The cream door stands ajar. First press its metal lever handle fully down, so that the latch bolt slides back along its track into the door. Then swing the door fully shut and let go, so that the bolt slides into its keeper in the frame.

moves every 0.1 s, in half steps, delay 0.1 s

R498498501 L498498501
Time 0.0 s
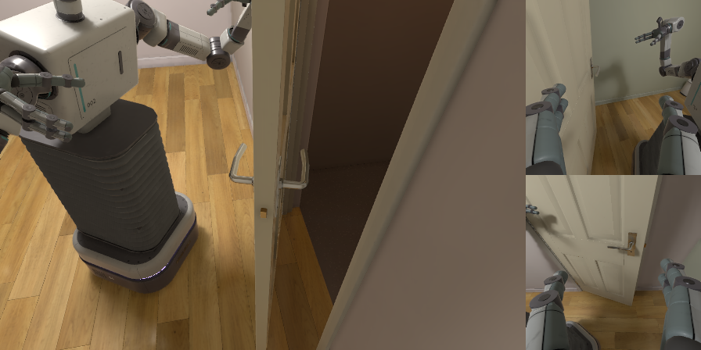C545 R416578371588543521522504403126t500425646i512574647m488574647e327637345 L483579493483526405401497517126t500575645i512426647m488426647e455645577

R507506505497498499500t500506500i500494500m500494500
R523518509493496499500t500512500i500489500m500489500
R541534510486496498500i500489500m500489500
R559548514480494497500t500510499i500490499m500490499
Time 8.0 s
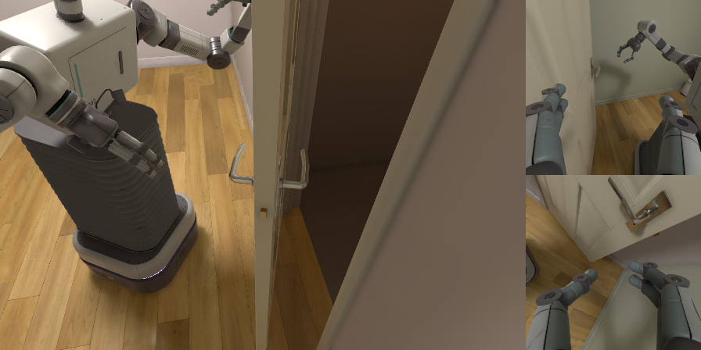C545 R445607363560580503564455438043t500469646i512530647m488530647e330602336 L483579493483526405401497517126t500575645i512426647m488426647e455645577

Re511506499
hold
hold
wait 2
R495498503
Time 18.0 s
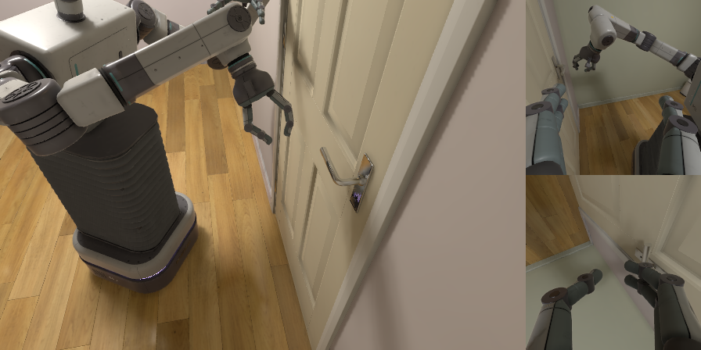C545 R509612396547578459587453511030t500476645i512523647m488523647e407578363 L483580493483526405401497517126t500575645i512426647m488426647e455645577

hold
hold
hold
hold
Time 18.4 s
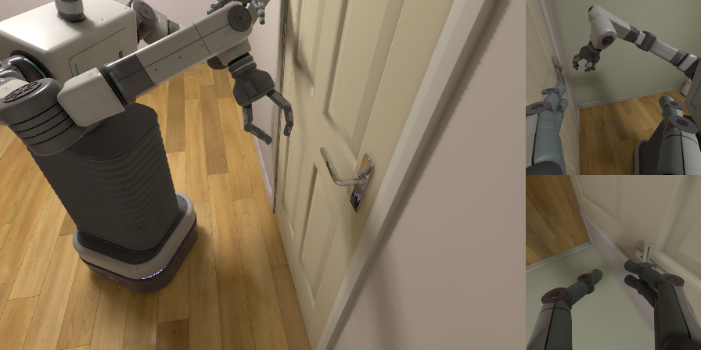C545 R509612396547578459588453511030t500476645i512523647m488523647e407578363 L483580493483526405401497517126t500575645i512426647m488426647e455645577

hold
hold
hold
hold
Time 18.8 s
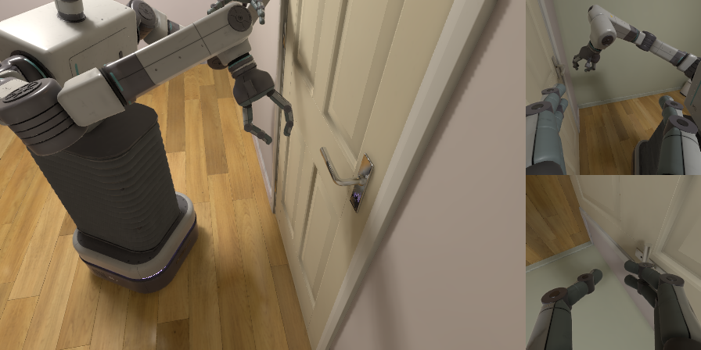C545 R509612396547578459588453511030t500476645i512523647m488523647e407578363 L483580493483526405401497517126t500575645i512426647m488426647e455645577

done
